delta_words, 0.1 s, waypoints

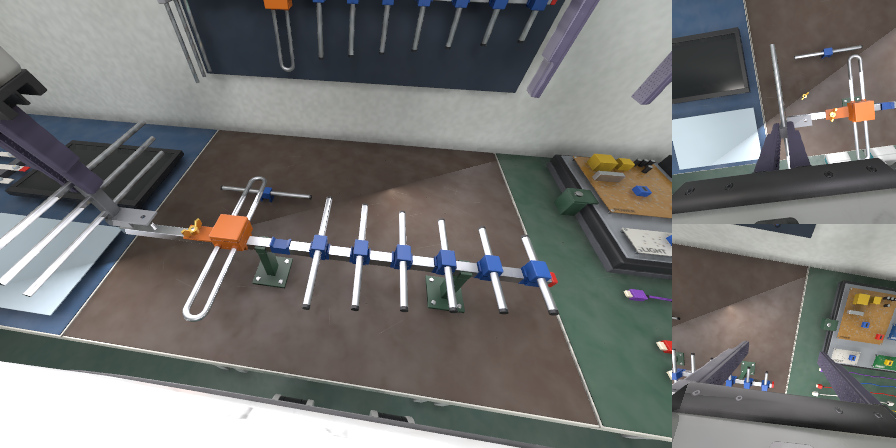R 348 160 361, 0 100 0, 99 0 -14, 128. L -343 235 259, 2 99 14, 99 0 -14, 13. Base. Head 8 52. Camera 433, 0 78 62, 100 0 0

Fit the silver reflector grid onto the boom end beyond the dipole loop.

R near 1 L right 1 down 6 tipaway 0 close 13 B500500500 E501500
